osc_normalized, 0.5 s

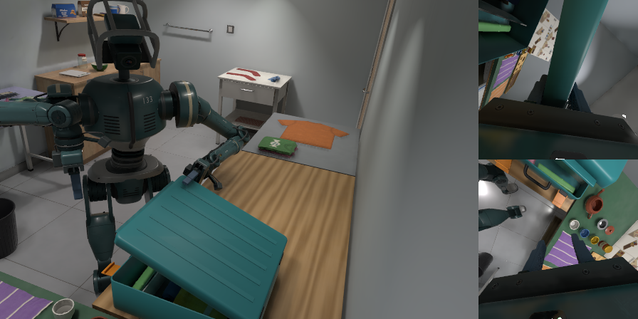R 431 -194 1119, 11 2 -99, 99 0 11, 50. L 378 118 1040, 70 -71 0, 25 25 94, 42. Base. Camera 1319 -182 1646, -79 42 -45, 42 90 9

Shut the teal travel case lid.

[0.000, 0.000, 0.000, 0.000, 0.000, 0.000, 0.09, -0.143, -0.126, -0.303, 0.164, -0.168, -0.001, 0.24, 0.000, 0.000, 0.000]
